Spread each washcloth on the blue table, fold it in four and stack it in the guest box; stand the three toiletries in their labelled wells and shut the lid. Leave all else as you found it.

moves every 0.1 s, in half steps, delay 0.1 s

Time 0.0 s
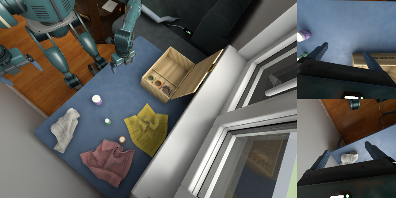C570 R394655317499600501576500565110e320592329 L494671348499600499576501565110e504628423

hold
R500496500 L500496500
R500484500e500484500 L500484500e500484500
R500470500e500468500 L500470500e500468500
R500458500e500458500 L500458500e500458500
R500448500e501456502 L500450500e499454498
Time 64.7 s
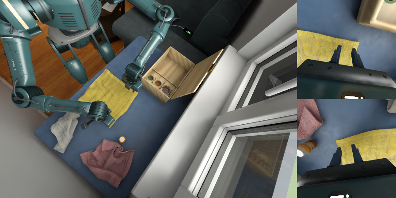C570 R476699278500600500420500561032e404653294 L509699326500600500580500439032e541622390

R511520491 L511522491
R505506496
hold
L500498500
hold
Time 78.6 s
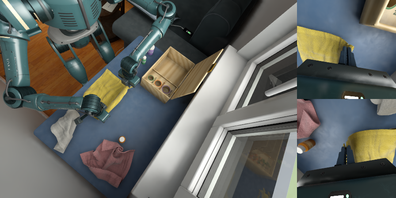C570 R467691285503600497420504560004e393653293 L502690331504600497580495440002e543615392

R457478532e451486493 L457478532499500498500
R455484534499500498500e450476492 L455482534
R454490535499500498500e449482497 L454488535497500497500
R455498536499500498500e448492503 L452496536
R455506536500500497500 L452504536500500497500
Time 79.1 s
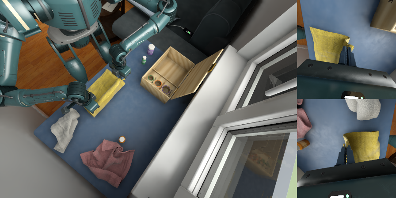C570 R455687294506600495420508560004e379649292 L489686341506600495580492440002e542612391

R455510534 L454510535500500497500
R455514534499500498500 L455514534499500498500
R460520533497500497500 L457520532499500498500
R461528531 L460528530497500497500e480510475
R464534526499500498500 L463532527
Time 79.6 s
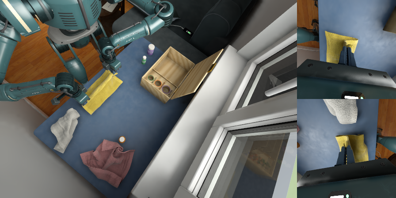C570 R444692303508599494421510560004e366648296 L478690350508599494579490440002e538615386

R469536522499500498500 L468534524499502498500
R478536518499500498500 L477536519499500498500
R483536514499500498500 L483536514497500497500
R486536511499500498500e480510516 L486536511
R488534507499500498500e483512517 L488534510
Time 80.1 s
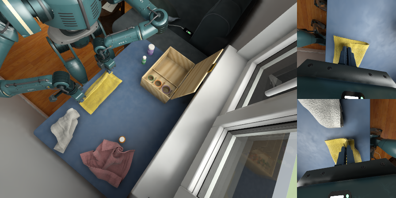C570 R437701308510599493421512560004e358649300 L471700355510599493579487440002e533621381

R492530506499500498500e488508510 L491530508499500498500
R494522505499500498500 L494522505
R495512504 L497512503
hold
hold
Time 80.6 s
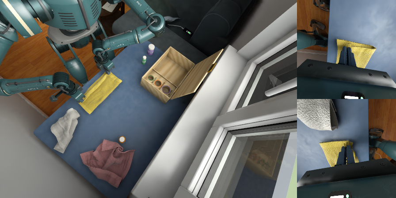C570 R436706309511599492421514560004e356650301 L470705356511599492579487440002e532624380

L500500500
hold
R500500503501500502500 L501500504
R501500507503500503508 L503500507503500503510
R498498510502500506500 L502500509504500505500
R495498509503500507515 L495500507504500505518
R491496508505500506500 L491498508505500506500
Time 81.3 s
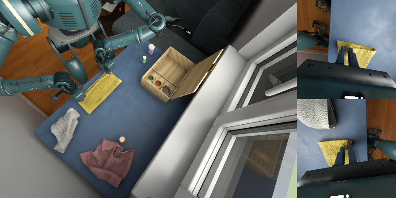C570 R436706311508600494421510560021e357651301 L470705358508599494579490440021e533624381

R488496507505502506515 L489496509503500507515
R488496510505500506500 L488496510503500507500
R488496510505500506505 L485496510505500506505
R486494511505500506500 L483494511505500506500
R486492511504500505500 L483492514504500505500
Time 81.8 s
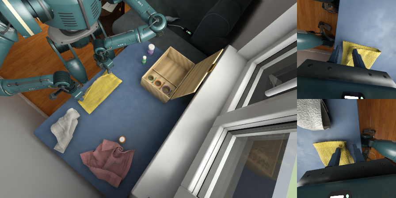C570 R432704313502600498421503561038e357650301 L466703360502600498580497439038e534625382

R488490514503500503500 L484490513503500503500
R492486512503500503500 L486486508503500503500
R499478508 L494476505
R508470504501500502503 L502468499500500500503
R513468500500500500500 L505466496500500500503
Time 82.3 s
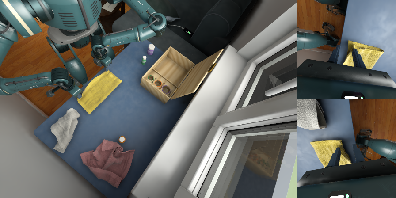C570 R431699316500600500420500561041e358650300 L464698362500600500580500439038e534623382

R512472498 L505468496500500500503
R507484499 L503480497
R503494500
hold
hold
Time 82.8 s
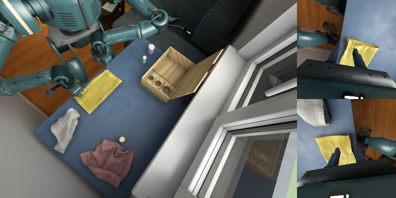C570 R433695316500600500420500561041e360650299 L464694361500600500580500439041e535621382

hold
hold
hold
R502500499500510500500 L507498502500494500500
R502500496500520500500 L514494504500490500500
R505500496502526499500 L518492503500486500500e514488514
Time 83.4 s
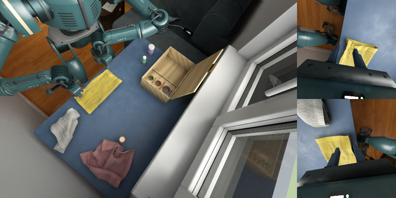C570 R433695315500600500425500566041e361650299 L466693362500600500582500443041e536620384

R506498495502526499500 L521492504500486500503
R505498493503528500500 L527490504500486500500
R507498492501530502500 L529488505500484500500
R508498491500532500500 L531488506500482500500
R508496491502532499500 L532488508500484500500
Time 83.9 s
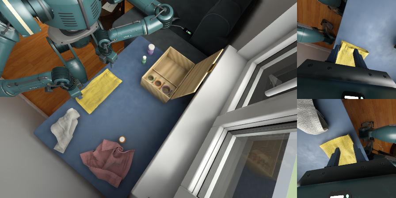C570 R435695313500600501446499584041e362651299 L473690363500600500589500455044e541618390

R509498492502532499500 L535486508500484500500
R508498491500534500500 L538486508500482500503
R508498491501534502500 L539486507502482499500
R508498491503534500500 L540488509502480499500
R510498490502534499500 L539488510500480500500
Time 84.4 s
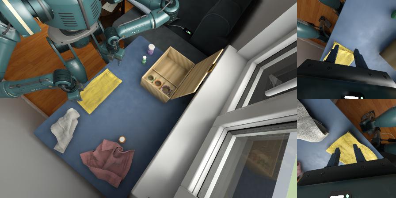C570 R437694311501600502474498597041e364653299 L483687365500600500596500470047e548615400

R507498489502534499500 L539488510500480500500
R507498489502534499500 L540490509500480500500
R508498491500532500500 L539492510500478500503
R507498492500530500500 L537492511500478500500
R505498491502530499500 L539494510500476500500e514486543
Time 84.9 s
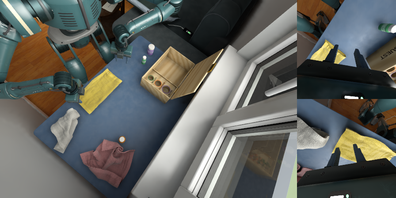C570 R439694308502600502505497600041e365654299 L493684368500600500599500490050e553613412

R504502492503530500500 L540496511500474500500e512490544
R503506495503530500500e503508503 L543496515500472500504
R502510493503530500500 L545498518502470499500
R501512492503530500500 L548496518502466499500
R502514490503530500500 L548496518500464500500
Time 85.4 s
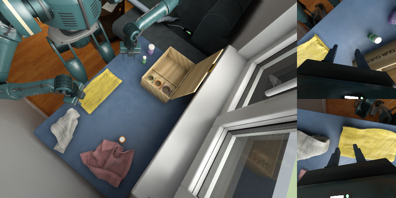C570 R440695306503600504533495594041e365656300 L505683372500600500598500517054e556613426

R502518493503530500500 L548498521500464500504
R501518492502528499500 L543500519500464500500
R501516492502526499500 L541498516502466499500
R501512494503524500500 L534498514502468499500e498494530
R500510497503522500500 L526498510500472500500
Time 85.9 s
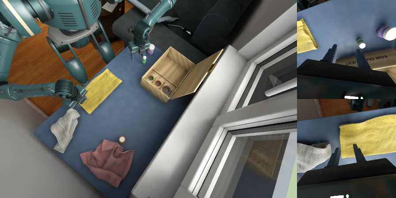C570 R440700304504600506556493583041e364658302 L517682376500600500588500548058e556613439

R500506497500514500500 L514500504500484500500
L504500502500496500503
hold
hold
hold
hold
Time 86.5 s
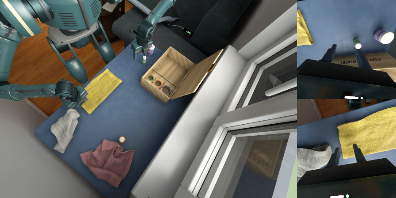C570 R440700304504600505561493579041e364658302 L519682377500600500584500554061e556613441

R500512500
R499524498
R499534498
R497536497
R497532497
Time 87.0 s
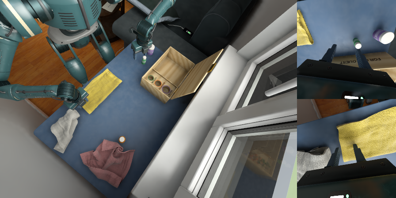C570 R440707304504600505561493579041e363660304 L518682377500600500584500554061e556613441

R499524498
R500512500
hold
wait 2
R500506500500500500495
hold
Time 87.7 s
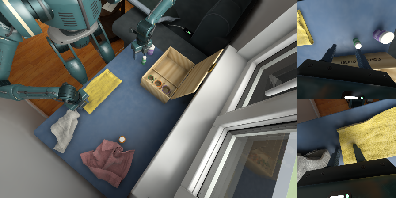C570 R440709304505600506560492579041e363660304 L518682377500600500584500554061e556613441

hold
R499504498498500501497
R499504498498500501490
hold
R499506498500500503509
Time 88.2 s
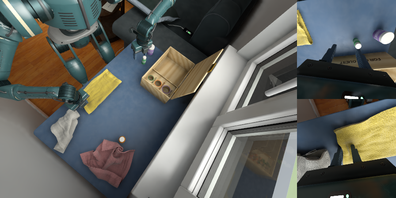C570 R440709304505600506560492580027e363660304 L518682377500600500584500554061e556613441

hold
hold
hold
R498506501500500500490
R500506503500500500490
R500504503498500501490
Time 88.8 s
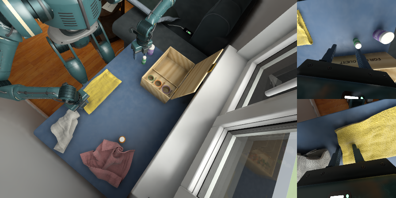C570 R440709304505600506560492580031e363660304 L518682377500600500584500554061e556613441

R497506500498502501503
R497506500498502501496
hold
R500506500500500503490
R501506502501498502490
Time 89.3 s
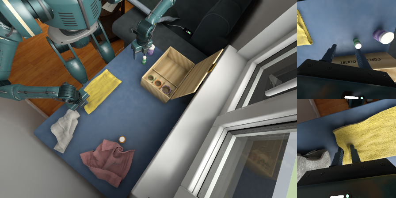C570 R440709304505600506561493579019e363661304 L518682377500600500584500554061e556613441

R500506500498500501495
R500506500498500501500
R498506501498500501493
R498506501500500500494
R498508501
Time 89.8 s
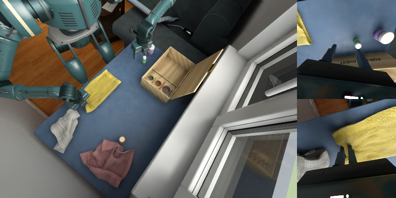C570 R441709304505600505560493579011e363661304 L518682377500600500584500554061e556613441

hold
R498506501500500503494
hold
hold
hold
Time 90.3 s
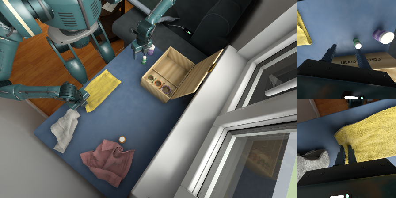C570 R441709304504600505560493579010e364661304 L518682377500600500584500554061e556613441

R502488506498500501500
R507466512495500504500
R514450517494500505500
R516442520494500505500e539492479
R519444526494500505500e542478469
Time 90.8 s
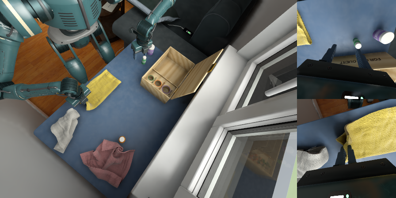C570 R443700308502600501561498580009e369661301 L518682377500600500584500554061e556613441

R522450531494500505500e548470467
R528456534497500505500e555470469
R529462539497500505500e561470471
R532470543495500504500e567470474
R534474545495500504500e573470479
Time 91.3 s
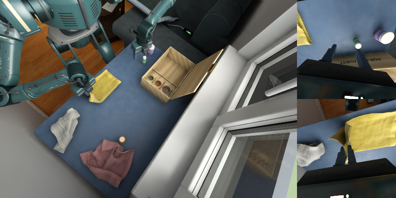C570 R450689317497600496561505579009e385653293 L518682377500600500584500554061e556613441

R536480545495500504500e576468483
R536488548494500505500e577466487
R536496548494500505500e579466493
R536502548495500504500e576466498
R536508545495500504500e574466502
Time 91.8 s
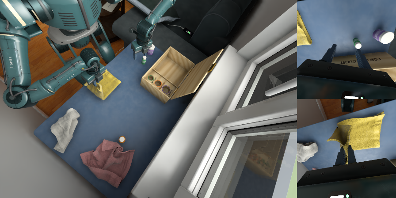C570 R460686330492599490560512579009e405644290 L518682377500600500584500554061e556613441

R536512545495500504500e575462507
R534520545495500504500e570466510
R531526542495500504500e567468516
R529530536495498504500e562472519
R525534531495498504500e553482521
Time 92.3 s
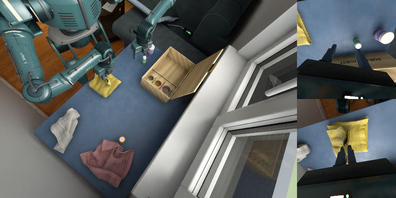C570 R469692341488598485559519578009e425635294 L518682377500600500584500554061e556613441

R519536523495500504500e540500521
R514536517495500504500
R510536515497500503500
R510534512497500503500
R508530509497500503500
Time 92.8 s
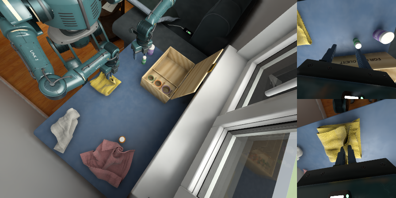C570 R473701346485597481559524577009e433638299 L518682377500600500584500554061e556613441

R505522506496500501500
R503512503
hold
hold
hold
R503500503506500498500
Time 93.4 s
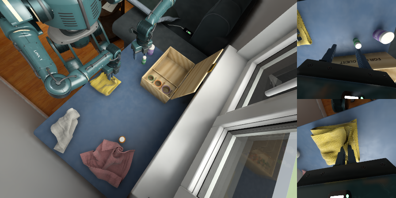C570 R473704347485597479559526577009e434639301 L518682377500600500584500554061e556613441

R505500506511500494510
R508498509511500491504
R509498511511500491510
R509496511512500490500
R510496512512498490524
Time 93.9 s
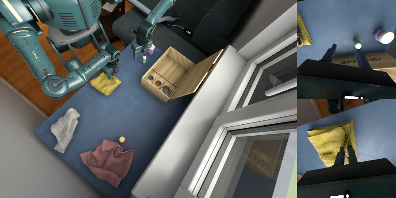C570 R475704349491599488560515578021e431640299 L518682377500600500584500554061e556613441

R510496512511500491500
R511494514509500492508
R510492515508500494500
R511490517509500495500
R510486515507500497500
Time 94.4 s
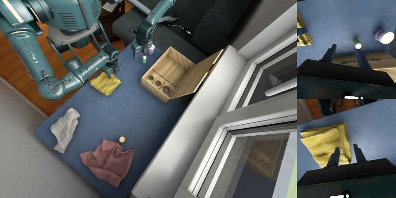C570 R478702353498600497561504579042e429641298 L518682377500600500584500554061e556613441

R508482509505500496500
R503472500
R498464488e496474488
R496462483
R495466481
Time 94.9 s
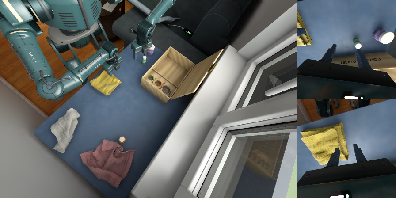C570 R479695353500600500561500579042e428637297 L518682377500600500584500554061e556613441

R496478488
hold
hold
hold
R496496480500508500500 L495500497499496498500
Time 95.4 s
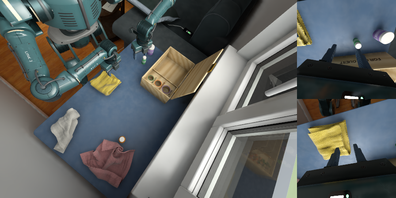C570 R478692351500600500561500579042e427636295 L518682377500600500584500554061e556613441

R492490458500516500500 L488502492499494498500
R488486440500520500500 L483502488500494500500
R485482430500520500500 L482502487501494502500
R483480419500522500500 L477502485500492500500
R481480410500524500500 L473502483500492500500
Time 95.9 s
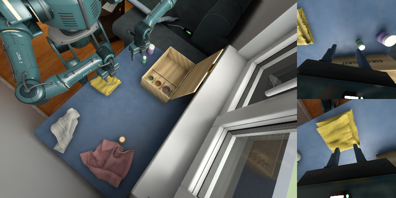C570 R475688335500600500574500568042e415633289 L514683374500600500581500559061e556613435

R479482404500526500500 L472502481500492500500
R479482404500526500497 L472502481500492500500
R480486405500526500500e440480486 L470504478500492500500
R481492410500526500500 L468504477500492500500
R481496413498526501500 L466504474500492500500
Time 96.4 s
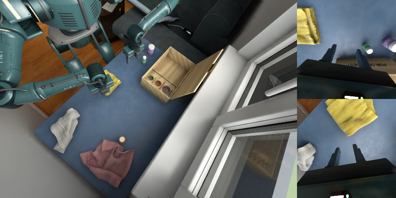C570 R469684309500600501588500548039e398628285 L506684368500600500576500565061e555614423

R481498415500526500500 L465502472502494499500e488496443
R481500413500530500500 L458504467503494497500e483492431
R480502411500532500500 L451504462503492497500
R481502413499530498500 L449504459502492496500
R480502411499530498497 L448506457502492496500
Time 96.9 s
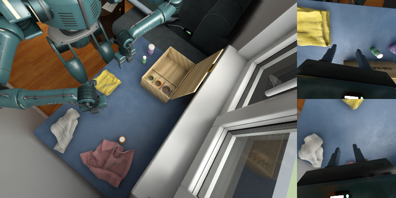C570 R464684286500600501597500522039e389627285 L494685359502600503571496570061e550613405

R480502411498532501500 L444506456503494497500
R479502414498532501500 L445506454503494497500
R482502417500530500500 L446506456502492499500
R483502421500528500500 L449506459502492499500
R484502426500526500500e504492499 L453508461503494497500
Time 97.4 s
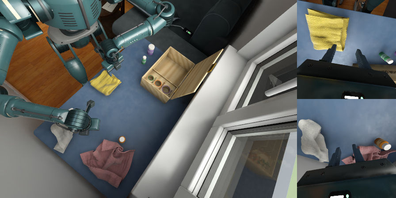C570 R459685263500600501600500494036e387627285 L479686348504600506566493575061e538616386

R483504431499522498500 L456508461503496497500e455502451
R486508434499520498500 L460510463502496499500
R485512437498518501500 L462512466500496497500
R487520439498518501500 L464518468502496496500
R485526440500516500500 L466518468503496497500
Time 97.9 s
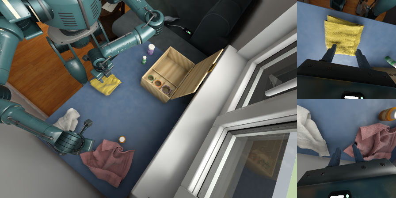C570 R455687245500600500597500475036e391627285 L468689338507599509563489577061e526619374

R486530444500516500500 L468518469502496499500
R488530450499514498500 L470518473502496499500
R491524461497512500500 L477516478
R492518468498512501500 L482510484500498497500
R496510483 L490506490
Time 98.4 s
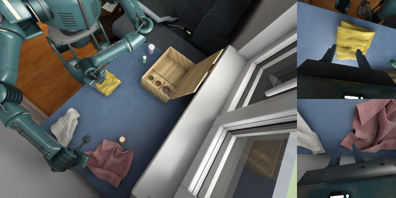C570 R451694233500600500593500463036e399630286 L461694332508599511560486579061e516622368

hold
hold
hold
L502512499
L502524499
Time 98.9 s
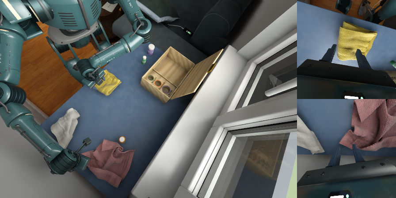C570 R451695233500600500593500462036e399630286 L461695331509599511560486579061e516623368

L500534500
L499538498e493514498
L499540498
L500536497
L500530497
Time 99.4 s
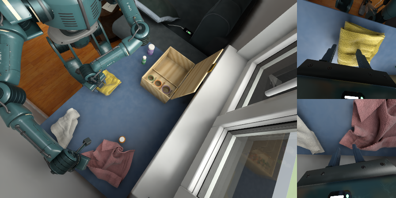C570 R451695233500600500593500462036e399630286 L461705330509599511560486579061e514628368

L500522500
L500512500
hold
hold
R502502499
hold
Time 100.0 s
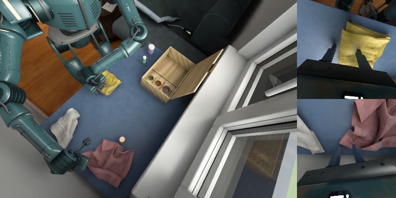C570 R451695232500600500593500462036e399630286 L461707330509599511560486579061e513630367

hold
L501502502500500500493
hold
hold
hold
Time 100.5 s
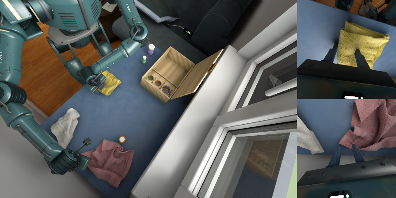C570 R451695232500600500593500462036e400630286 L461707331509599511560485579054e513630367

L500502500498500501492
hold
L501502502498500501490
L503502503498500501490
L503502503498500501490
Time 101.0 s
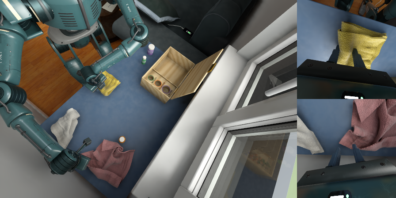C570 R451695232500600500593500462036e400630286 L461707331509599511560486579037e514629368

L503502503501500502490
L501502502500500500490
L503504503
L503504503498500501490
L504504502
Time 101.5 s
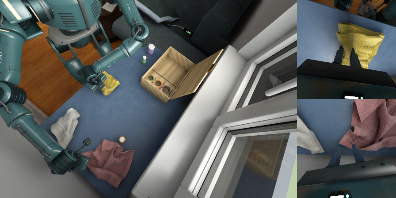C570 R451695232500600500593500462036e400630286 L462707332509599511560486579016e515629368

L504504502498500501492
L503504503
L503504503500500500493
L504504502500500500493
L504504502500498500494
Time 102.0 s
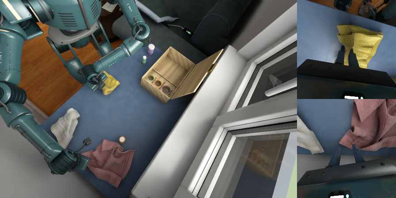C570 R451695232500600500593500462036e400630286 L462707332508599511560486578012e516629369

hold
hold
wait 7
L507494505500500500500
L509480508498500501500
L513468510
